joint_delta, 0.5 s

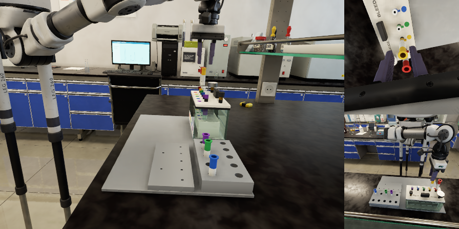R joints 12 111 -84 81 110 -99 -35, 715 292 264, 0 0 -100, -95 -30 0, 30. Torso joints 659. Base. Camera 845 -494 302, -29 91 -30, 95 31 4

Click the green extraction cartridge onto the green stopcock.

R646471499584481529430500 B500500500
